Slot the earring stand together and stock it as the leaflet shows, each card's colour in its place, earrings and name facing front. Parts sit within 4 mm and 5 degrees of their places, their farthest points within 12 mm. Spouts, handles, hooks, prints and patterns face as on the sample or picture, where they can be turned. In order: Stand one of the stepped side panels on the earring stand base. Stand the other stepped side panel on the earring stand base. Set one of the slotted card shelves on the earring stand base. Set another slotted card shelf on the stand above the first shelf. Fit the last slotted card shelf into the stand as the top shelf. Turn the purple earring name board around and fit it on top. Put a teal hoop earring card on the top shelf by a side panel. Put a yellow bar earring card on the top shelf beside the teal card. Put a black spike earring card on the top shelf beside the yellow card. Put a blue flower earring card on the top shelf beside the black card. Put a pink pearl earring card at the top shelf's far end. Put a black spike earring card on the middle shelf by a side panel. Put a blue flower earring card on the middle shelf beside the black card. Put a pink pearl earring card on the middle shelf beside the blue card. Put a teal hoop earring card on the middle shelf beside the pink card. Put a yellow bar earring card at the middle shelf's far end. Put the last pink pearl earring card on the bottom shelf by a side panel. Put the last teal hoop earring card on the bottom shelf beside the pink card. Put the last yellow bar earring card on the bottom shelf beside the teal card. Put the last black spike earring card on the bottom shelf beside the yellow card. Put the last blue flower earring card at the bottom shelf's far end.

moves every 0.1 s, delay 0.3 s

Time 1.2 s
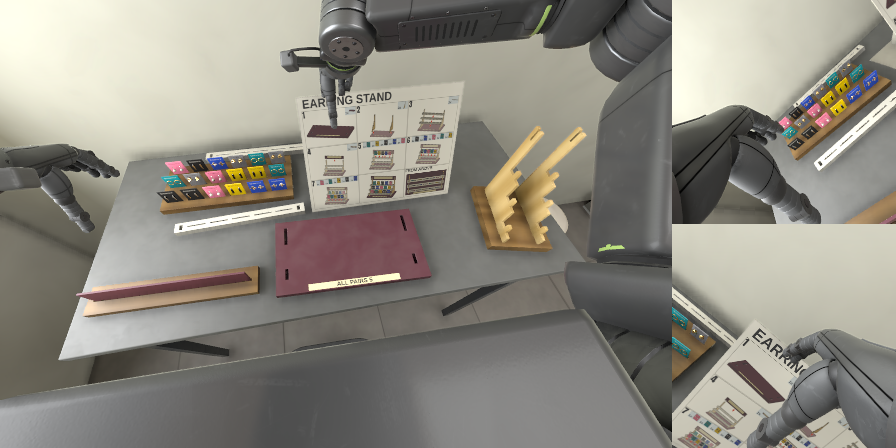C559 R498575361500600500486500599081t513489603i520589604m505590605r491533559l482532553e572519312 L412573305500600500514500401081t513510603i518411604m503410605r489410602l476412586e371550224

L479466503512500502500e501508488
L472455505514500502500
L467448506516500503500
L465445507516500503500
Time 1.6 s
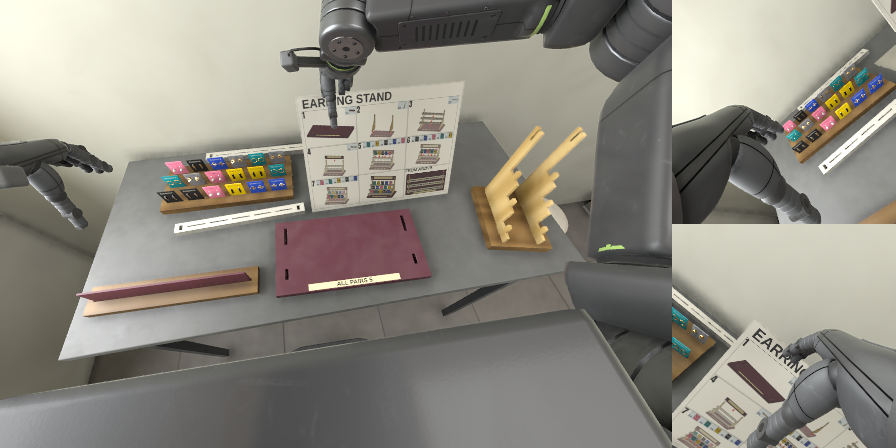C559 R498575361500600500486500599081t513489603i520589604m505590605r492534556l482532551e572519312 L411570306500600504514504401081t513510603i518411604m503410605r489410602l476412586e371551223

L466446506516500503500
L469450506516499502500
L473456505514499502500
L479465503512500502500
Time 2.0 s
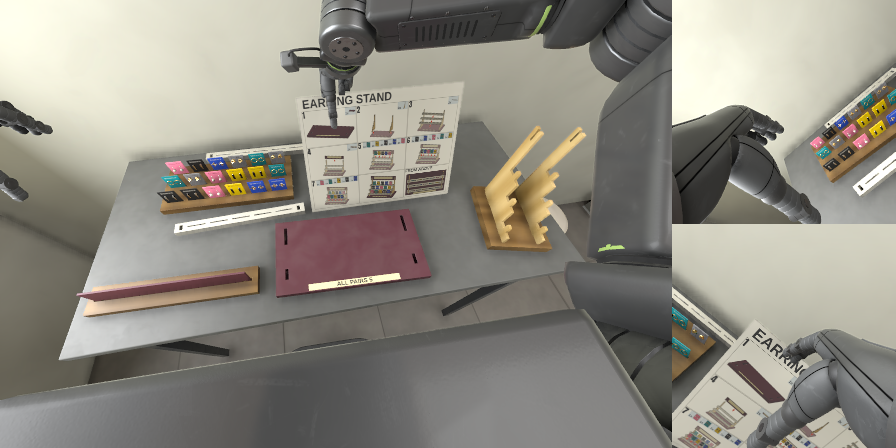C559 R498575361500600500486500599081t513489603i520589604m505590605r492533556l482532551e572519312 L400555309497598521513521403081t513510603i518411604m503410605r489410602l476412586e371554220

L485475502510500502500
L492485501507500502500
L496492500
hold
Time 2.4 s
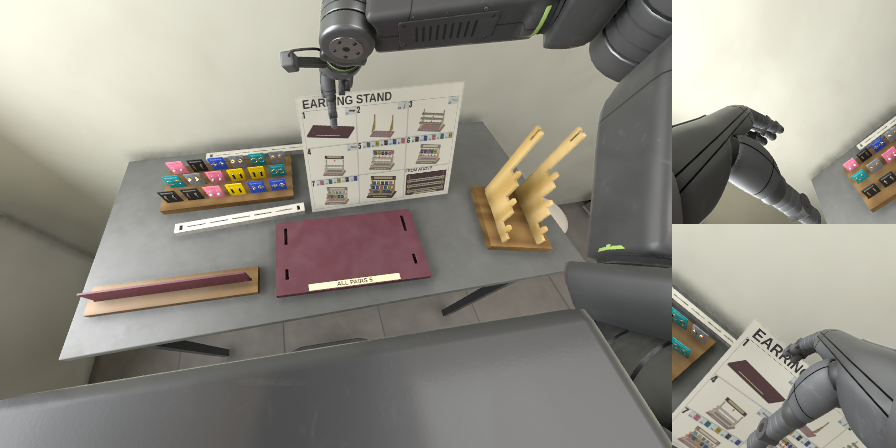C559 R498575361500600500486500599081t513489603i520589604m505590605r492533556l482532551e572519312 L391541311496594535513535407081t513510603i518411604m503410605r489410602l476412586e371554220

hold
hold
hold
hold
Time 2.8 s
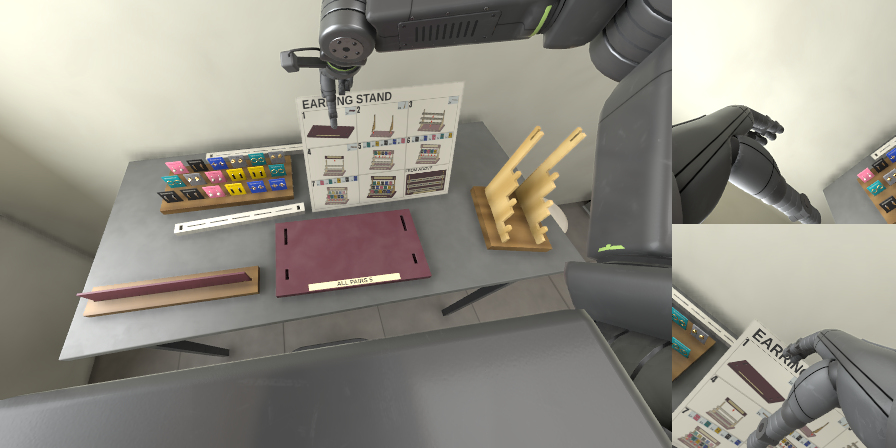C559 R498575362500600500486500599081t513489603i520589604m505590605r492533556l482532551e572519312 L388536312494591542512542410081t513510603i518411604m503410605r489410602l476412586e371555220

L502499499
L503499498
hold
L503499498
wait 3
B496498500
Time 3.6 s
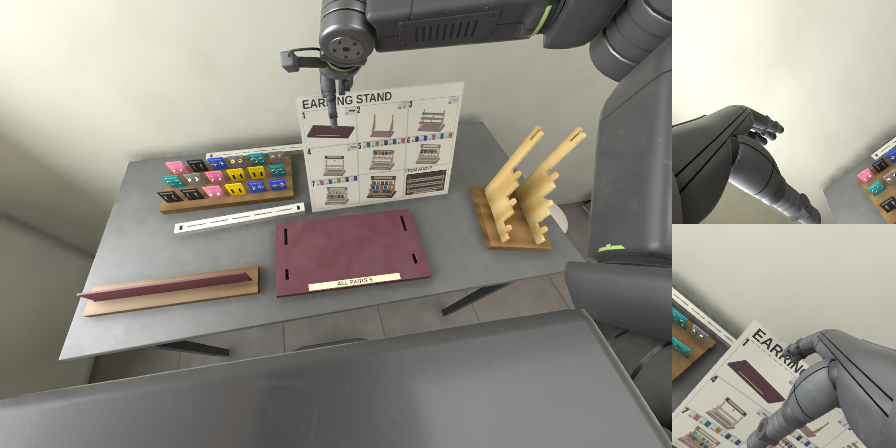C559 R498575361500600500486500599081t513489603i520589604m505590605r492533556l482532551e572519312 L388536312494591542512542410081t513510603i518411604m503410605r489410602l476412586e371555220

B484492500
B470484500
B460479499
B456477499
B459479500
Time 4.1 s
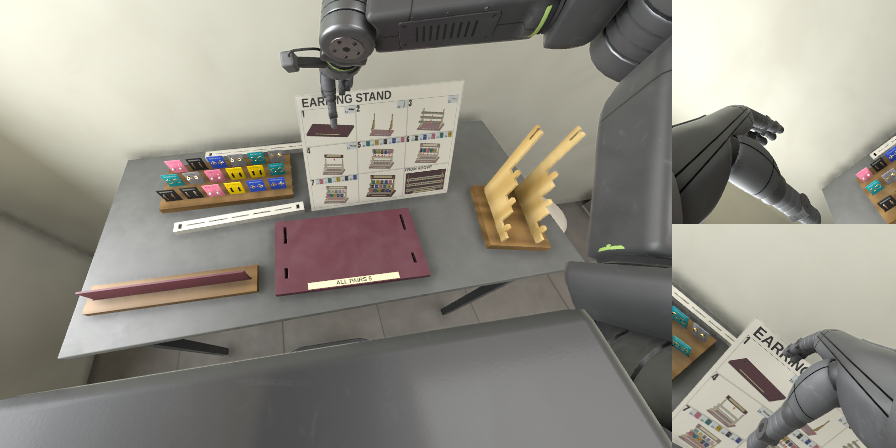C559 R498575361500600500486501599081t513489603i520589604m505590605r492533556l482532551e574519310 L389536311494591542512542410081t513510603i518411604m503410605r489410602l476412586e373555218

B469484500
B483491500
hold
hold
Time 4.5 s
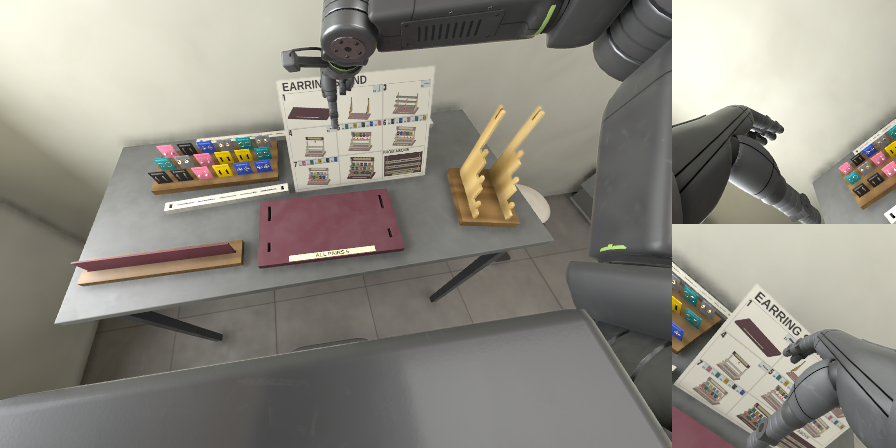C559 R498574362500600500486500599081t513489603i520589604m505590605r492533556l482532551e571519313 L389535311493590542512543410081t513510603i518411604m503410605r489410602l476412586e370555221

hold
hold
hold
hold
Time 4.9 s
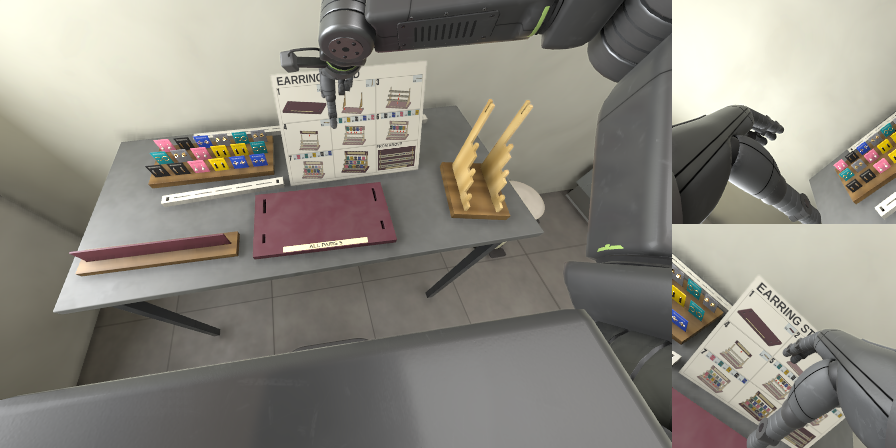C559 R498575362500600500486500599081t513489603i520589604m505590605r492533556l482532551e572519312 L388536312494591542512542410081t513510603i518411604m503410605r489410602l476412586e371555220

hold
hold
hold
hold
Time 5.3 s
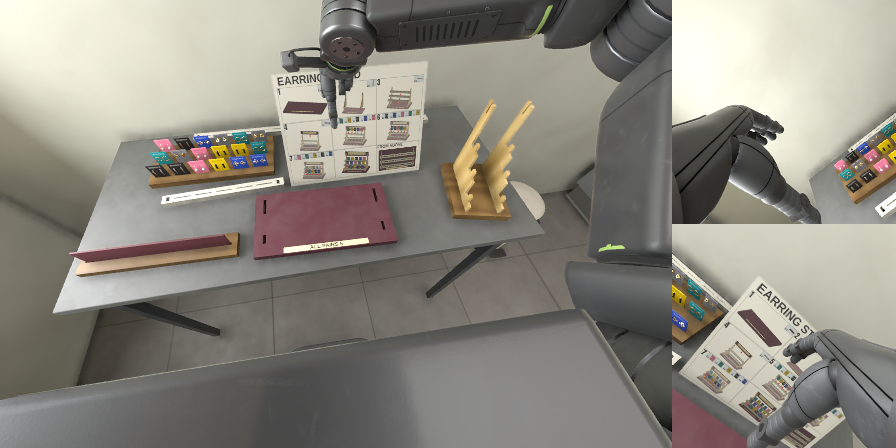C559 R498574361500600500486500599081t513489603i520589604m505590605r492533556l482532551e572519312 L389535311494591542512542410081t513510603i518411604m503410605r489410602l476412586e371555220

hold
hold
hold
R504499500501497500500t500505501i500492501m500494500
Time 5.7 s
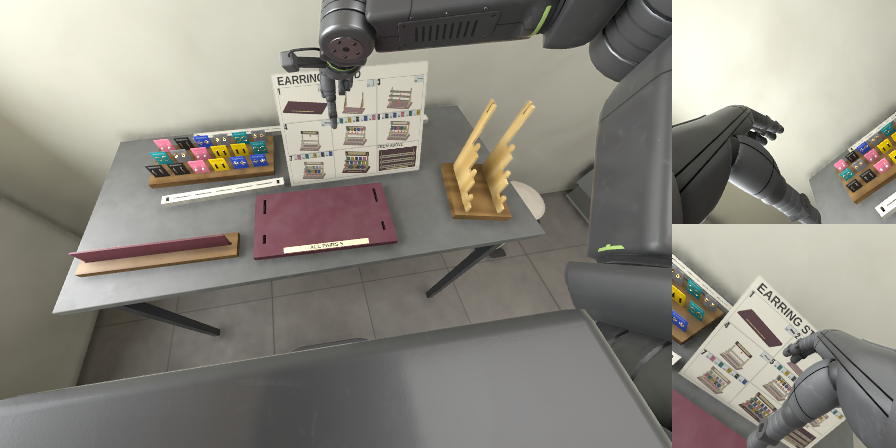C559 R498575361500600500486500599081t513489603i520589604m505590605r492533556l482532551e572519312 L388536312494591542512542410081t513510603i518411604m503410605r489410602l476412586e371555220

R508499502501494499500t500511501i500486501m500489500
R519504505502488499500t500511501i500487500m500488500
R531512509502484499500t500512500i500489500m500488500
R544520511502480499500t500512500i500488500m500488500
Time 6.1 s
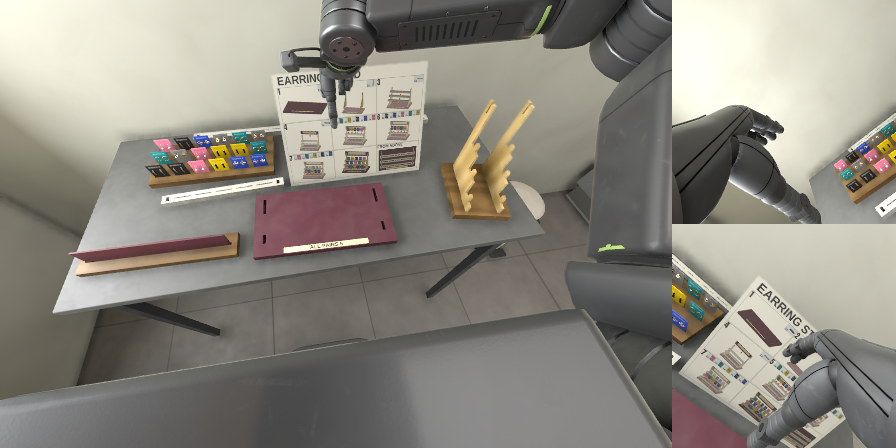C559 R498575362500600500486500599081t513491604i520586605m505588605r492533556l482532551e573519312 L388536312494591542512542410081t513510603i518411604m503410605r489410602l476412586e371555220

R552525512502478498500t500512500i500488500m500488500e547521485
R558526511503478496500t500512500i500488500m500488500
R561525509504478495500t500511500i500495500m500489500
R563522505506478494500t500509500i500495500m500495500
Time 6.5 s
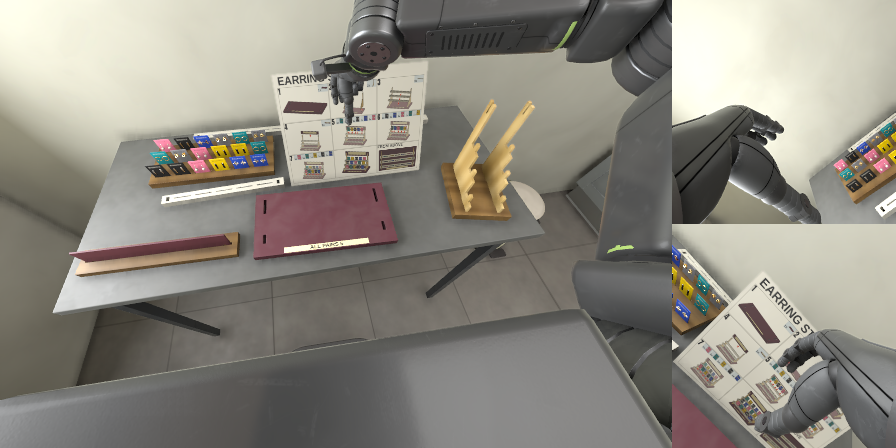C559 R506578364502600502470498595052t513506605i520569605m505572605r492533556l482532551e582523310 L389536312494591542512542410081t513510603i518411604m503410605r489410602l476412586e372555220

R563519503507479493500t500503500m500496500
R562515501509480492500i500499500m500499500e538515470
R561513499510480491500t500506498i500496499m500495498r500500499l500500499
R559509497511481490500t500502500i500499500m500499500
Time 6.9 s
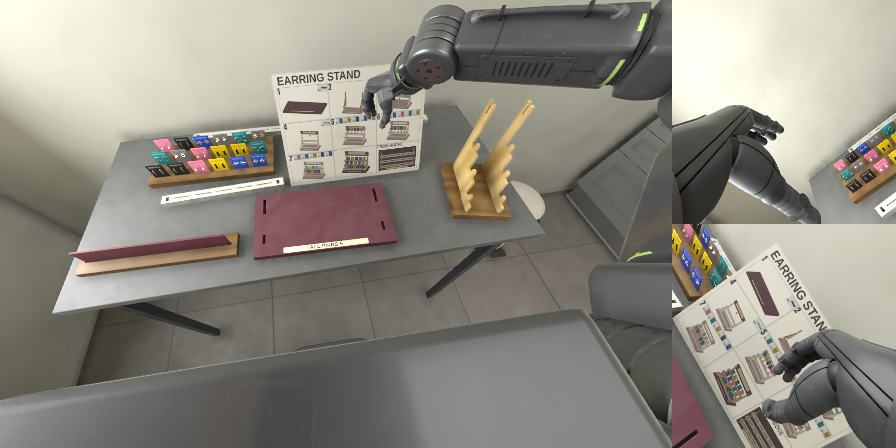C559 R525586368505600507447497585027t513520605i520559605m505559605r492533556l482532551e597530303 L388536312494591542512542410081t513510603i518411604m503410605r489410602l476412586e371555220

R557507495511481490500i500501500
R555505494512482491500
R553504493513482491500t500499500i500501500
R550502491514482492500
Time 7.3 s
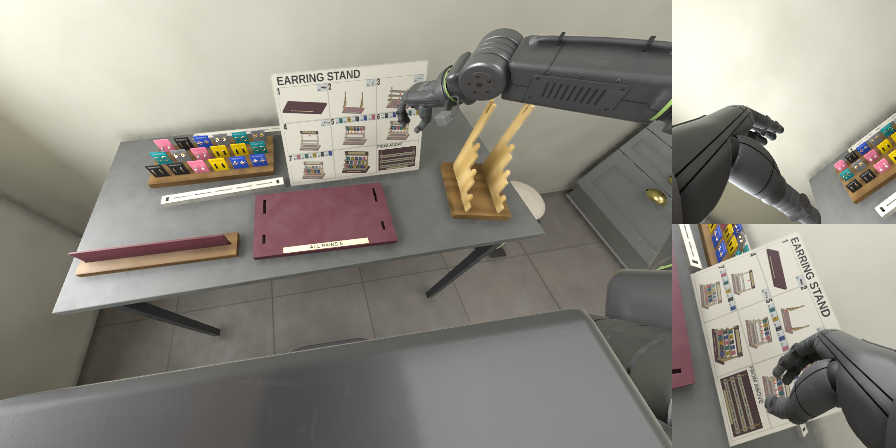C559 R543590369511598518430495572020t513523604i520555605m505556604r492533555l482532550e610535293 L388535312494591542512542410081t513510603i518411604m503410605r489410602l476412586e371555220

R548502490514482492500
R546502490514482493500
R544503489514482494500
R541505489515482494500
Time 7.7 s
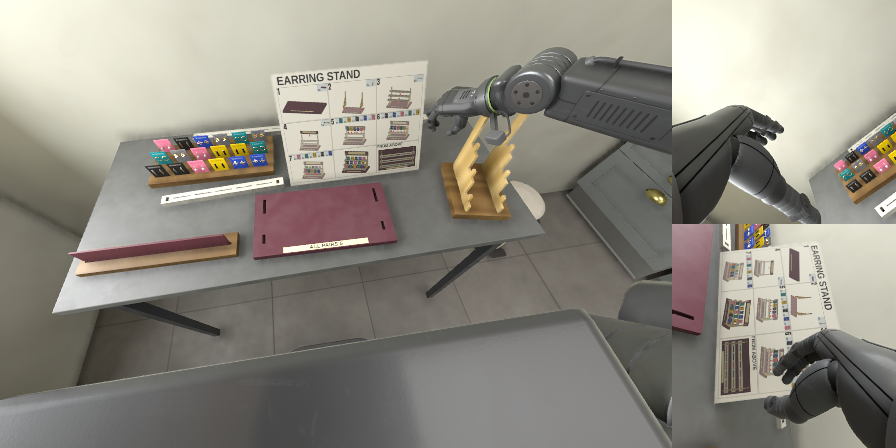C559 R563592367515592536415494553022t513522604i520557605m505556605r492533555l482532550e619541280 L388535312494591542512542410081t513510603i518411604m503410605r489410602l476412586e371555220

R538509489515482495500
R535514489514482496500
R531520490513482496500
R524527492511484497500
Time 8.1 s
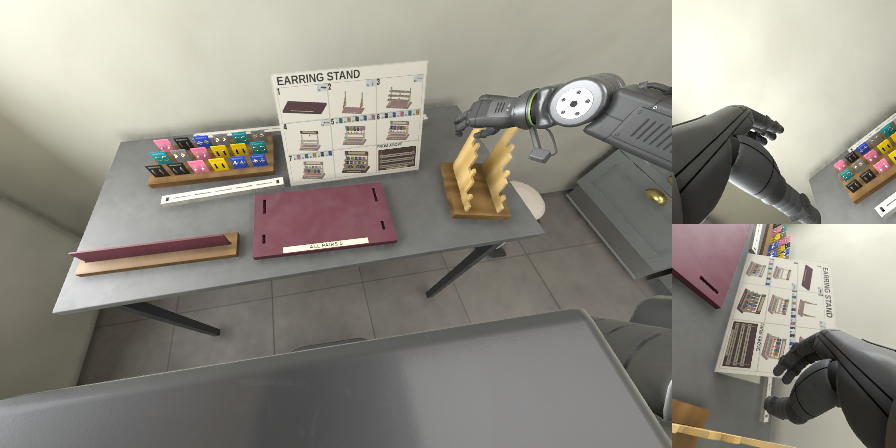C559 R576593365513585551407493536022t513522604i520557605m505556605r492533555l482532550e624547268 L388535312494591542512542410081t513510603i518411604m503410605r489410602l476412586e371555220

R517531494509487497500
R510529496507491498500
R505523498
R502514499503497499500
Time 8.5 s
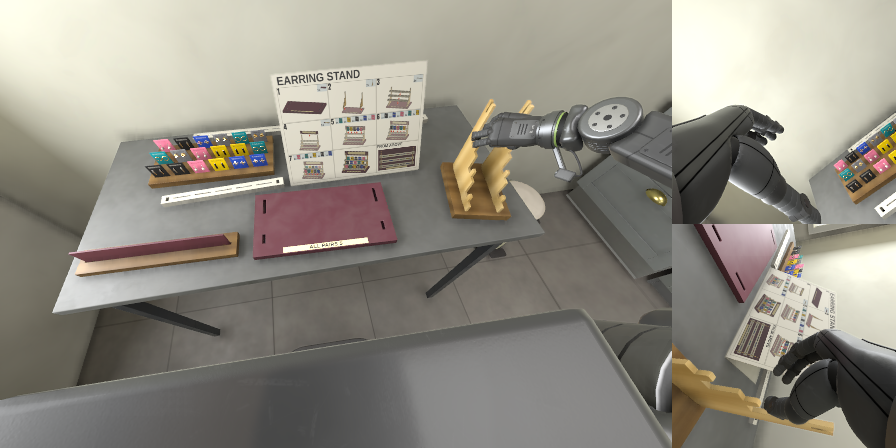C559 R587598362505576565401493515022t513522604i520557605m505556605r492533555l482532550e626550262 L388535312494591542512542410081t513510603i518411604m503410605r489410602l476412586e371555220

hold
hold
hold
hold
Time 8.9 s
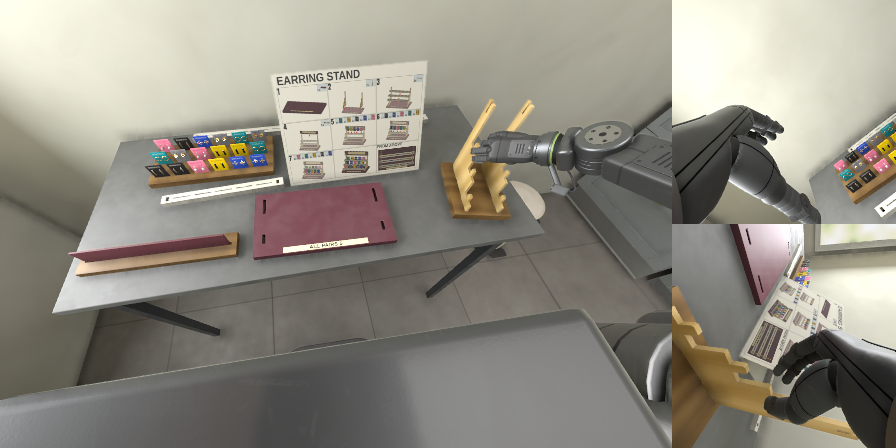C559 R590607361499571571400495504022t513522604i520557605m505556605r492533555l482532550e626551263 L388535312494591542512542410081t513510603i518411604m503410605r489410602l476412586e371555220

hold
hold
hold
R499499498
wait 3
R498502503
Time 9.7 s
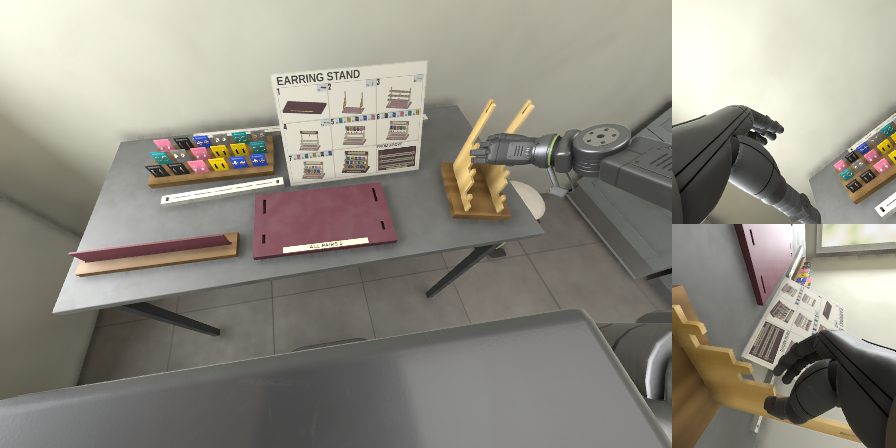C559 R590608361499570571400495504022t513522604i520557605m505556605r492533555l482532550e626551263 L388535312494591542512542410081t513510603i518411604m503410605r489410602l476412586e371555220

R496505507499500499500
R496509511
R497512513
R499512513
R499511511
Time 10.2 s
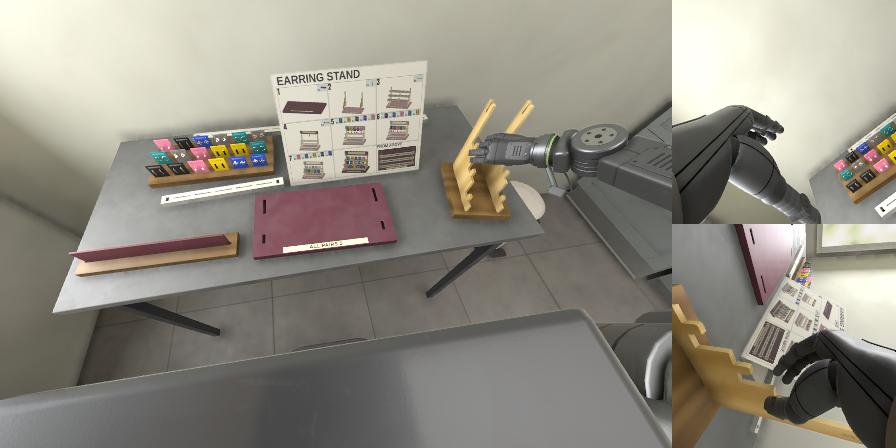C559 R589608361499570571400495503022t513522604i520557605m505556605r492533555l482532550e626551264 L388535312494591542512542410081t513510603i518411604m503410605r489410602l476412586e371555220

R499507507
R500504503
hold
hold
